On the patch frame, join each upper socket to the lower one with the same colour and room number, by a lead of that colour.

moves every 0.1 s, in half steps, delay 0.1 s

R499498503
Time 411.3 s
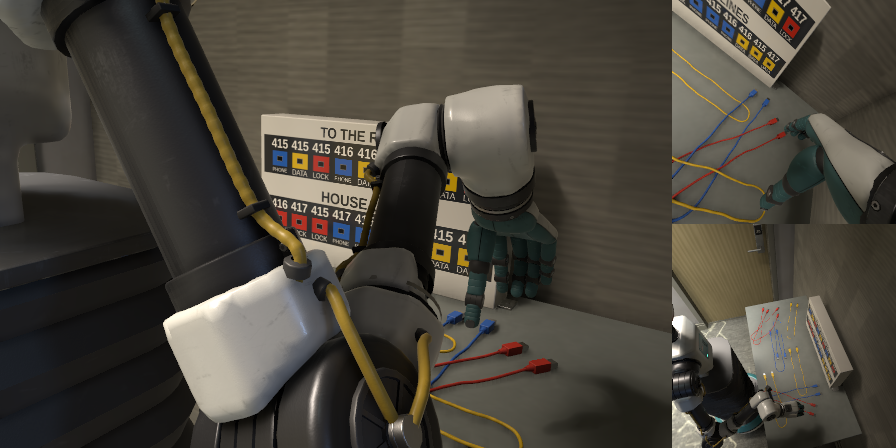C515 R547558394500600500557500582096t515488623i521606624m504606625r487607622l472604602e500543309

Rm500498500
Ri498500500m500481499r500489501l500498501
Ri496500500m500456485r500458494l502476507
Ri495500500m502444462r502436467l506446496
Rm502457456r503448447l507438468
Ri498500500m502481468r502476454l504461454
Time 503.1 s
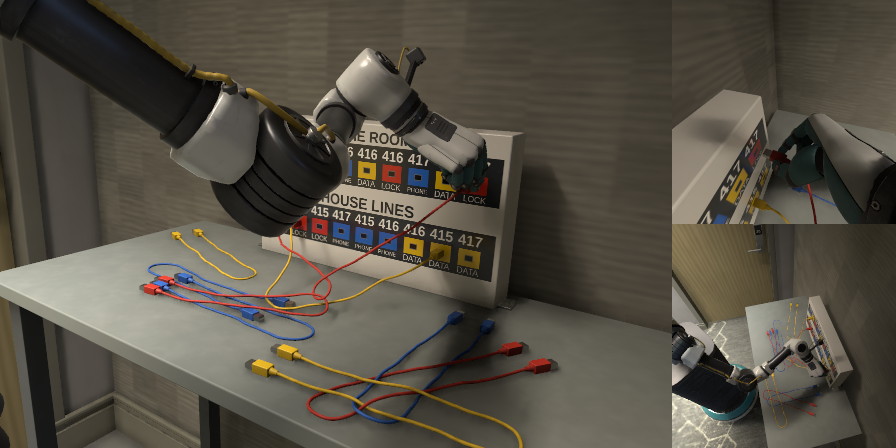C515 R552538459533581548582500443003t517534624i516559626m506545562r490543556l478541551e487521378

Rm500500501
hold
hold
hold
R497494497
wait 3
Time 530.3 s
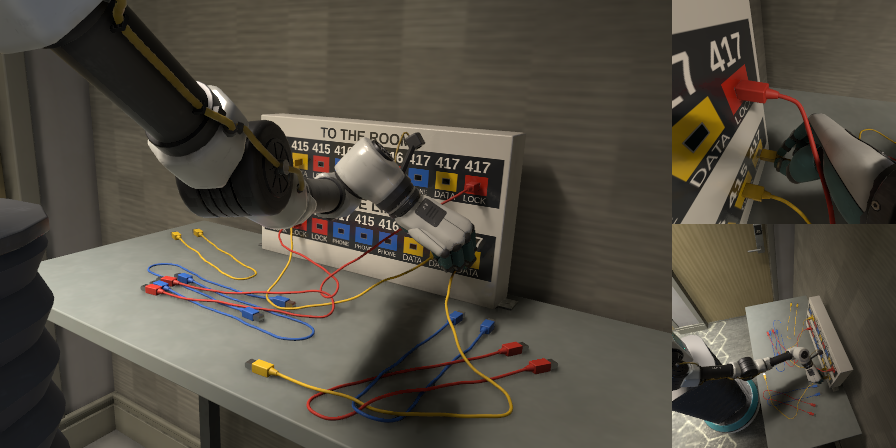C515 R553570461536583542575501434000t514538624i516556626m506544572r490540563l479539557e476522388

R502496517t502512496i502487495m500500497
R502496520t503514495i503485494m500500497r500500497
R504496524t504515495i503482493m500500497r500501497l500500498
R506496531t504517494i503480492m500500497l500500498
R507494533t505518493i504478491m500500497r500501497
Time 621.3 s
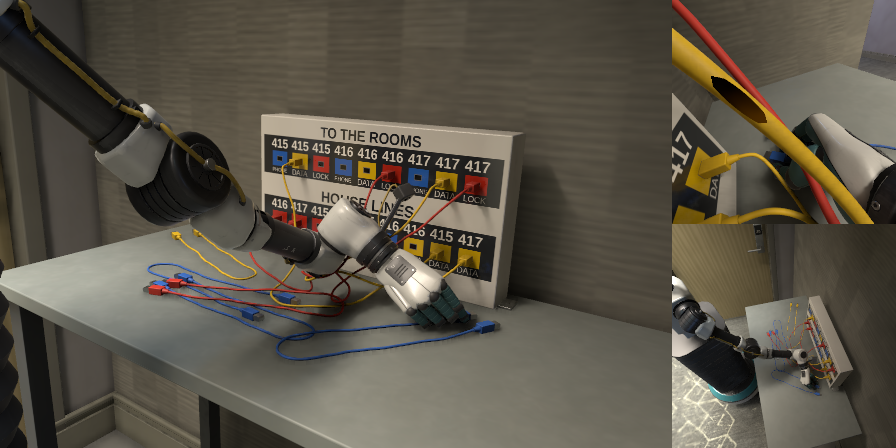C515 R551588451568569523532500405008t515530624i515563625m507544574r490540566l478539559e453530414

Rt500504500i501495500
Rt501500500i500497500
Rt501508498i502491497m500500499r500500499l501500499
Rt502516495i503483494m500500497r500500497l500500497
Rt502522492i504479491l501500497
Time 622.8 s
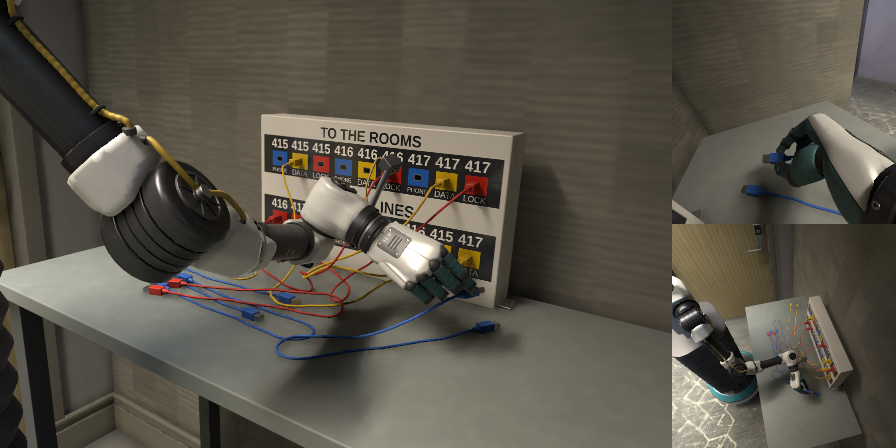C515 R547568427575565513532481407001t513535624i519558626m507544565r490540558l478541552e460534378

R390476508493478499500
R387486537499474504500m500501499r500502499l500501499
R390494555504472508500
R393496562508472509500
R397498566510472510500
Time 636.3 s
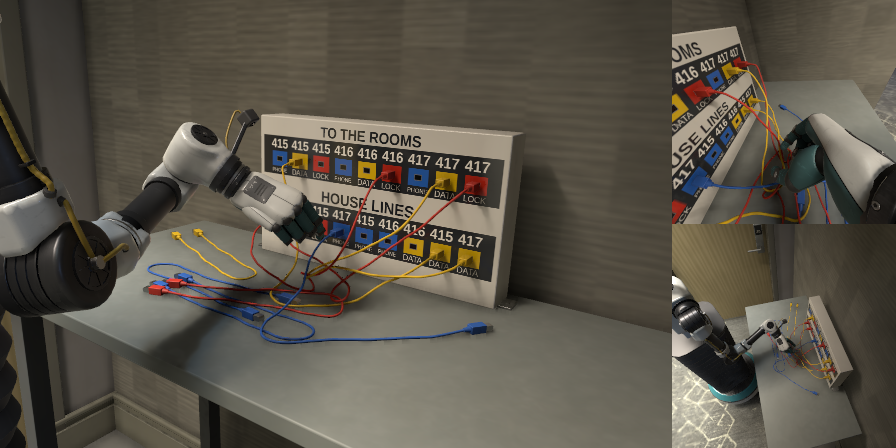C515 R493561465548575547573496431016t515525624i515568625m507544574r490541566l479539559e429550388

R572494414482526500500
R573494420482526500500
R576494423483526499500
R579496425483526499500
R583500426483526499500
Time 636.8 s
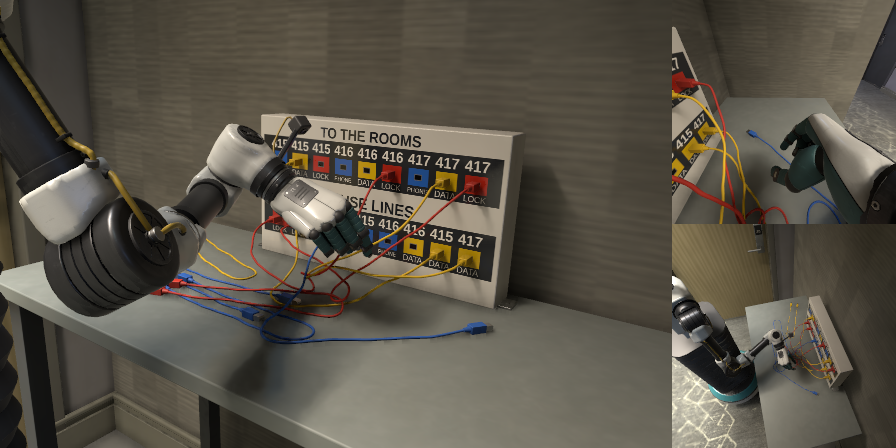C515 R512560443555580524557485419016t515525624i515568625m507544574r490541566l479539559e449542377

R585502430486524499500
R590506437490524500500
R594512448496524499500
R596524470504520501500
R594536492513516503500
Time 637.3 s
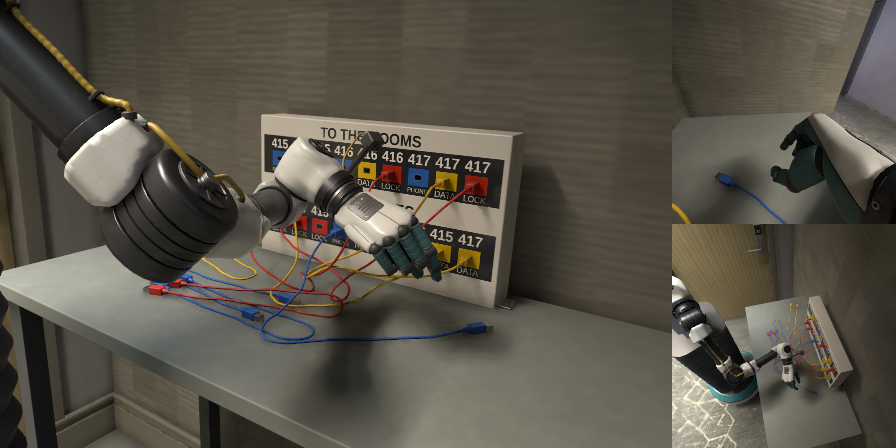C515 R536563425558581503538476411016t515525624i515568625m507544574r490541566l479539559e464530374

R581546524520512504500
R559552551523508503500
R533550568523502503500
R513542567520498501500
R501528552514498499500
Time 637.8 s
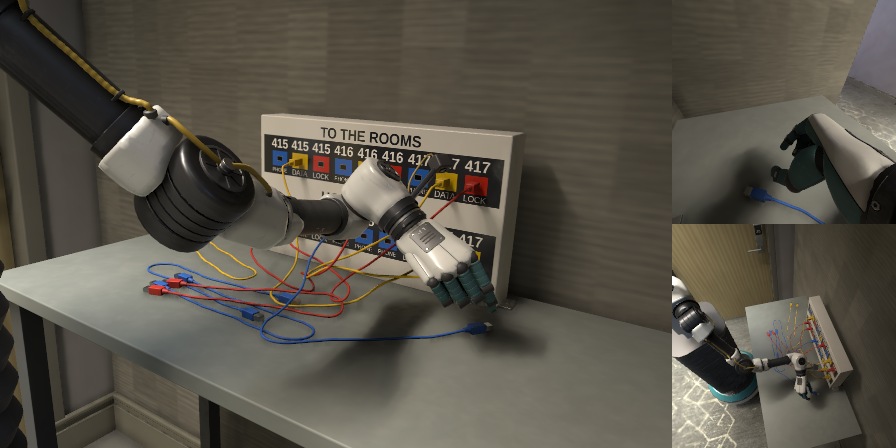C515 R555575431556582510529492405016t515525624i515568625m507544574r490541566l479539559e464529393

R496514533508498499500
R496506520506498499500
R497504513
hold
hold
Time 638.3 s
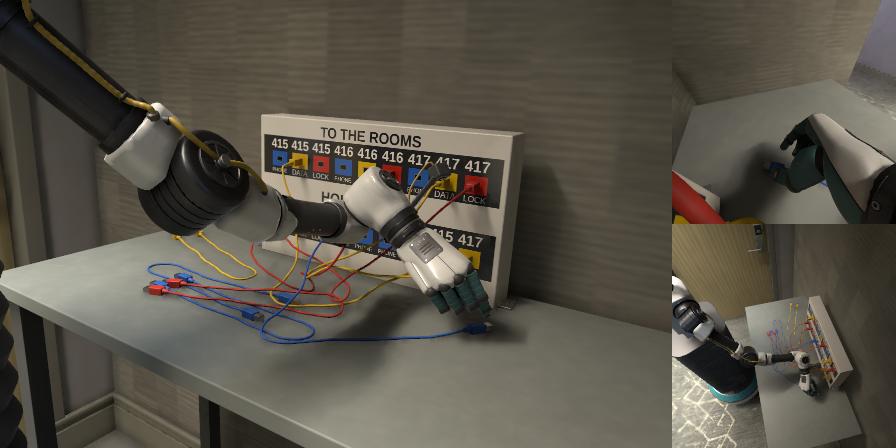C515 R555580439556581517530499405016t515525624i515568625m507544574r490541566l479539559e461529403

hold
hold
R497512503502494501500
R498530506502490501500
R496536505
R497526500
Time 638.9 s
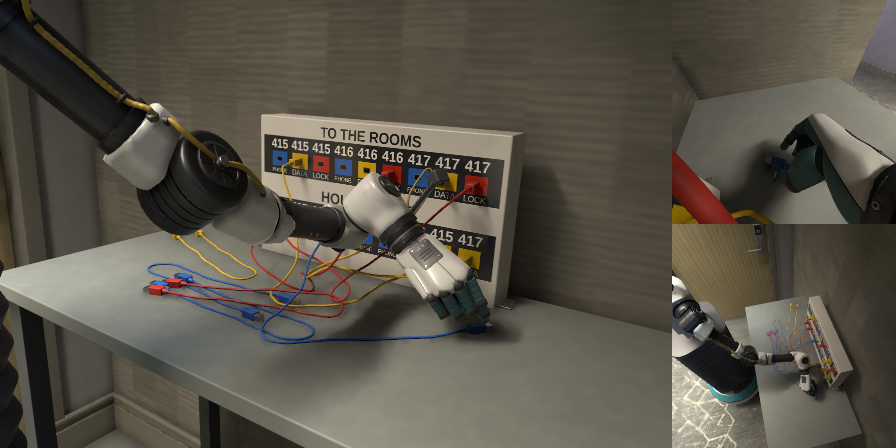C515 R555583441555581519533500406016t515525624i515568625m507544574r490541566l479539559e460529404

R497514500
hold
hold
hold
Rt500505500i500496500
hold
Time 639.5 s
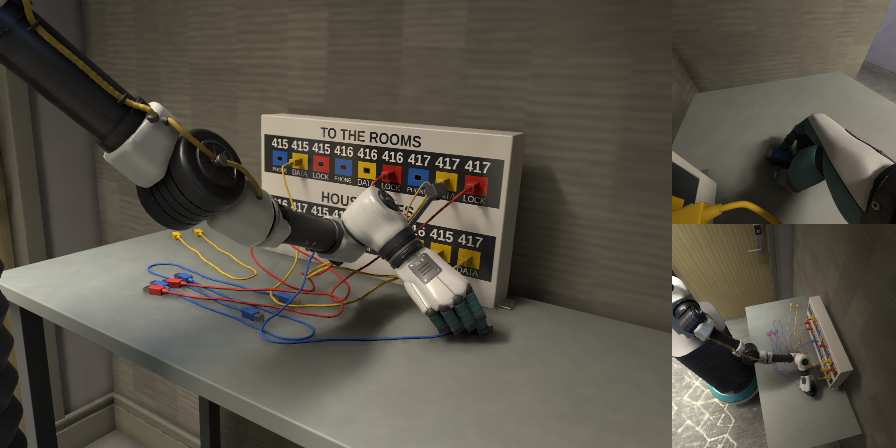C515 R555588441555581520534500406016t515525624i515568625m507544574r490541566l479539559e459529407

Rt500505500i500496500
Rt500504500i500496500
Rt500504500i500496500
Rt500504500i500496500
Rt500504500i500496500
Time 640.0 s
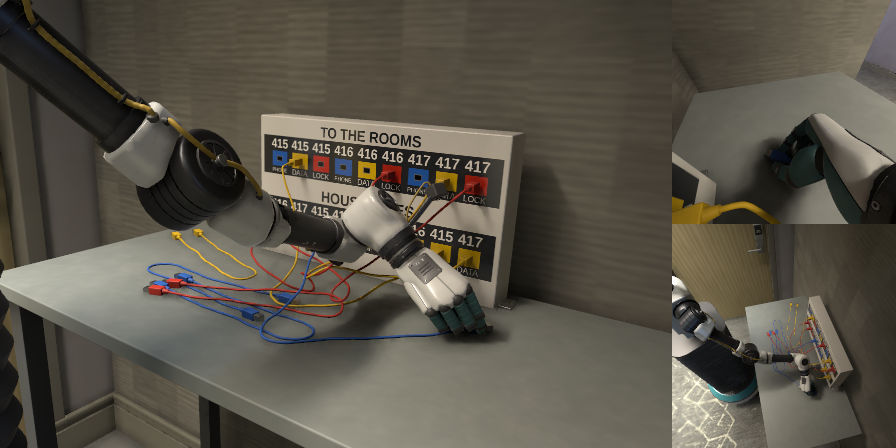C515 R555588441555581520534500406006t515532624i515562625m507544574r490541566l479539559e459529407

Rt500500499i500499500
Rt500507498i501493498m500500499r500500499l500500499
Rt501514495i502486495m500500497r500500497l500500497
R497492497t502519493i503481492l501500497
R497470497501500498500i503482493m500500497r500500497
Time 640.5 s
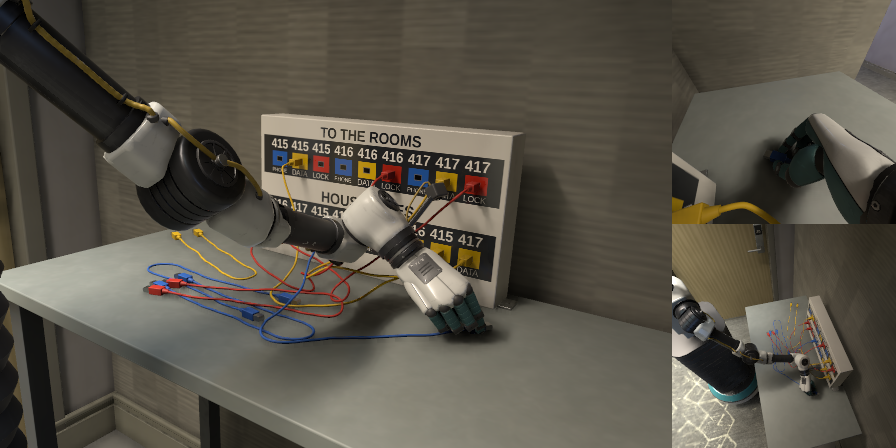C515 R555588441555581520534500406002t515534624i516560625m507544573r490541565l479539558e459529407

R499444494t502518494i503482493m500500497r500500497l501501498
R510418488508500496500m500500497l500500498
R521400481515502491500m500500497r500500497l500500498
R522386479520502488500m500500497r500500497l500500498
R517380483521500486500
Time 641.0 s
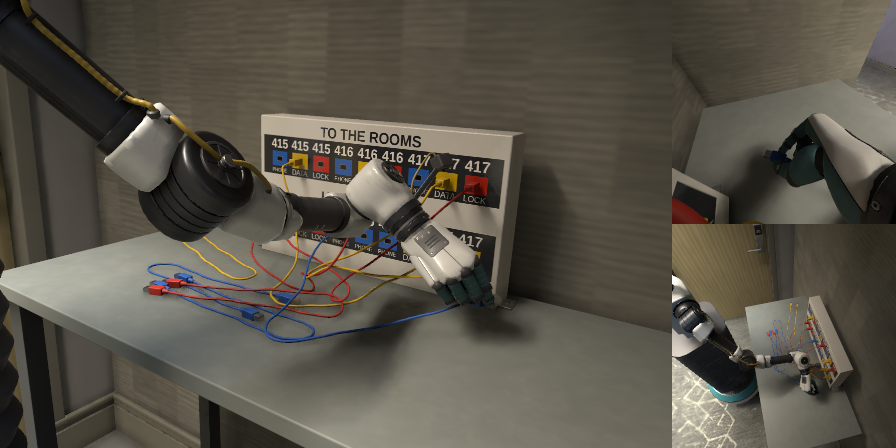C515 R558573439558578524534504406002t515535624i516559625m507544568r490540561l479539555e464528396

R506378492521498486500m500500497r500501497l500501498
R497378500520498485500
R484378510517498485500t503518493m500500497
R474384520511494486500m500501498r499501499l500501499
R455398536502486491500
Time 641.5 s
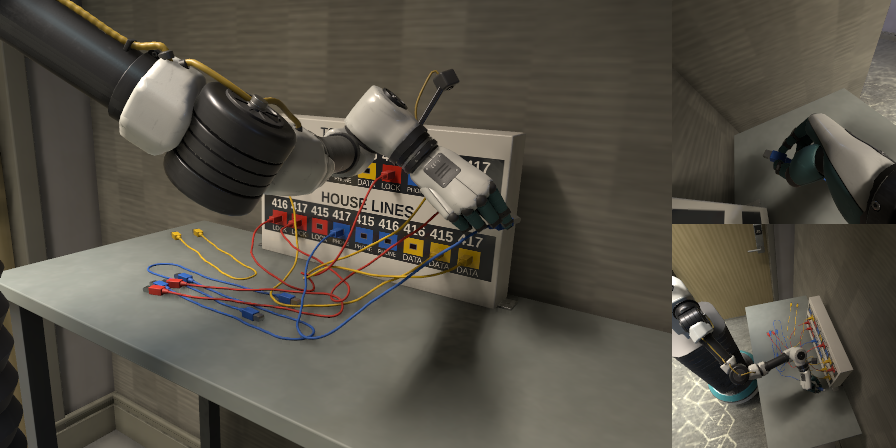C515 R560543438567565537535516408002t515535624i516559625m507544564r490541557l479540552e477513376

R438416550493476496500
R421446562483464505500r500501499l500501499
R416472568476456511500
R418484570471454513500
R423488569473454511500
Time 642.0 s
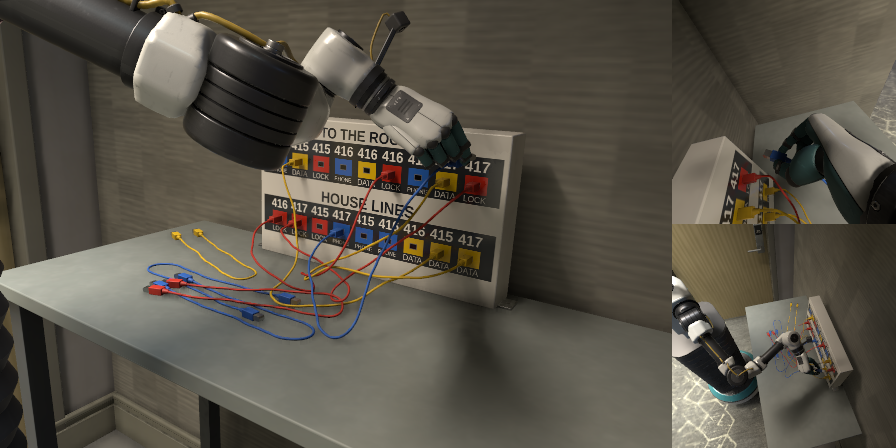C515 R544526451557568546557509418002t515535624i516559625m507545563r490542556l478542551e481506374

R438500570475456508500
R452516572478460508500
R477538566485472506500
R501552555493484502500
R512550536
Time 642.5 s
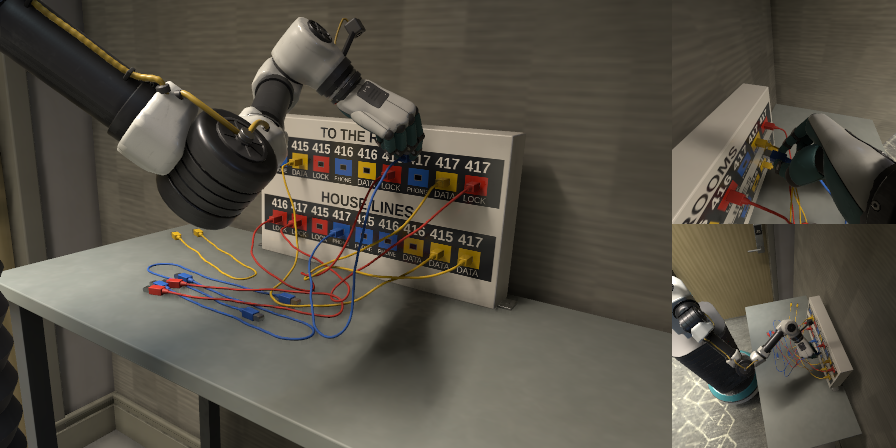C515 R529529469534581547581501442002t515535624i516559625m507545563r490543556l478542551e469524391

R512532520
R506516508
R502506501
R498500499
hold
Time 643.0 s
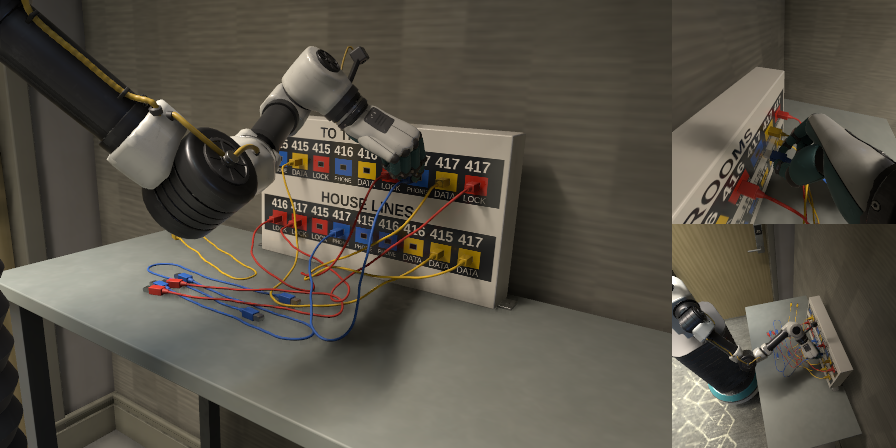C515 R532537475532582547583500444002t515535624i516559625m507545563r490543556l478542551e464528397

hold
R498496499
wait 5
R497498503
R499498507
R500498510
R500498510
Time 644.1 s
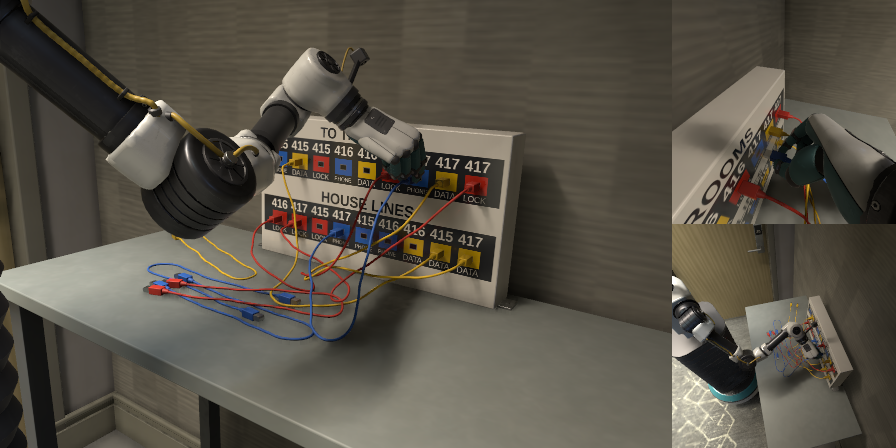C515 R532538475532582547583500444002t515535624i516559625m507545563r490543556l478542551e463528398

R499498507
R499498504
R502496504
R502496504
R501494506
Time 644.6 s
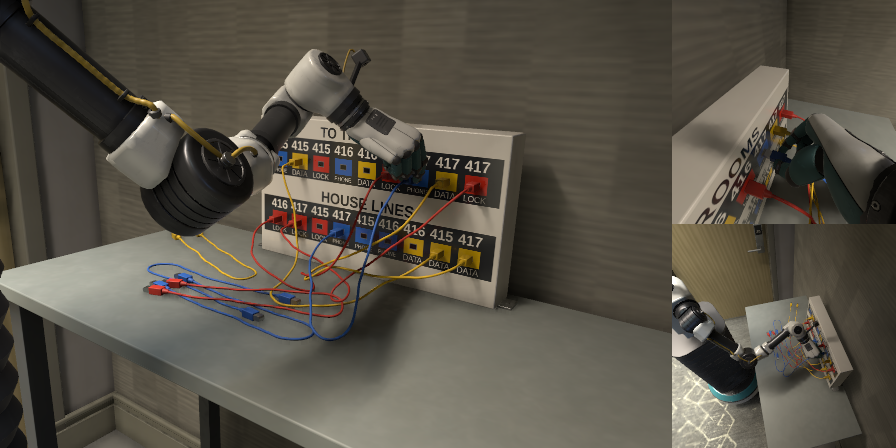C515 R533538477532582547583500444002t515535624i516559625m507545563r490543556l478542551e462528401

R498496506498502499500
hold
R499496502
hold
hold
